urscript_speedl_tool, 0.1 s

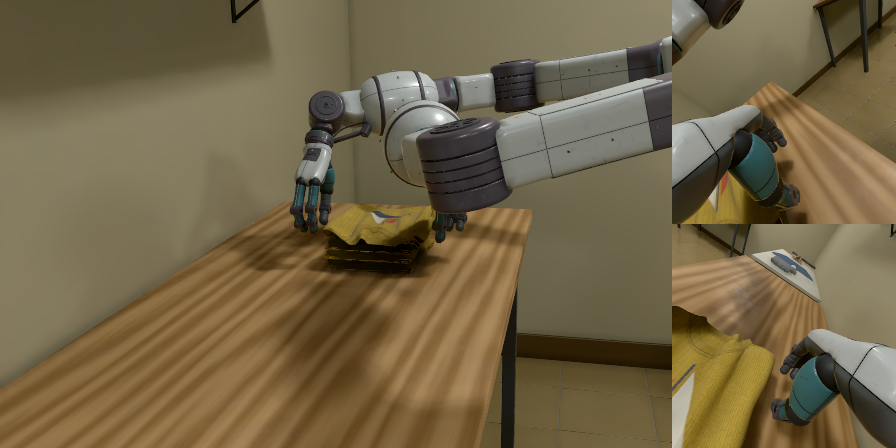R -59 433 1663, 0 100 0, -41 0 -91, 47, tips 22 28 152, 29 95 154, 6 96 154. L 221 440 1581, -1 100 0, -48 -1 -88, 71, tips 21 -12 153, 30 -103 154, 5 -103 154. Base. Camera 1325, -1 26 97, 100 4 0

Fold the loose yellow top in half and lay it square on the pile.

speedl(in_tool([-0.036, -0.011, -0.025, -0.10, 0.00, -0.01]), a=5) # right
rq_move(105) # right
set_thumb([0.000, 0.000, 0.000]) # right
set_index([0.000, 0.000, 0.000]) # right
set_middle([0.000, 0.000, 0.000]) # right
speedl(in_tool([0.031, 0.004, -0.021, 0.00, 0.00, -0.07]), a=5) # left
rq_move(103) # left
set_thumb([0.000, 0.000, 0.000]) # left
set_index([0.000, 0.000, 0.000]) # left
set_middle([0.000, 0.000, 0.000]) # left
set_base([0.000, 0.000, 0.00])
